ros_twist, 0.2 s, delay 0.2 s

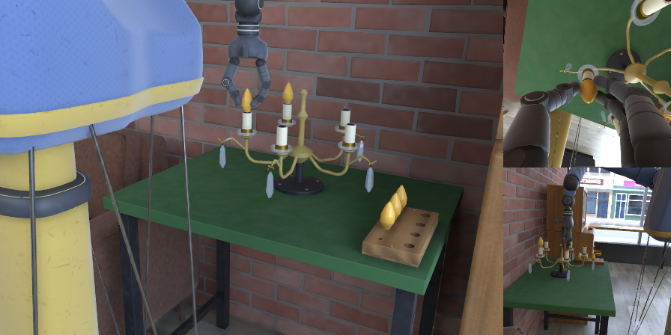R 641 44 254, -1 0 -100, 45 -90 0, 22, tips 0 -23 176, 15 20 178, -15 22 178. Base. Camera -544 -728 520, 80 51 -32, 54 -84 2

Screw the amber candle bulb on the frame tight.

twist: {linear: {x: 0.005, y: -0.003, z: -0.001}, angular: {x: -0.03, y: 0.02, z: -1.87}}
gripper: {position: 0.007}
thumb: {thumb_x: 0.000, thumb_y: 0.000, thumb_z: 0.000}
index: {index_x: 0.000, index_y: 0.000, index_z: 0.000}
middle: {middle_x: 0.000, middle_y: 0.000, middle_z: 0.000}
cmd_vel: {linear: {x: 0.000, y: 0.000}, angular: {z: 0.00}}
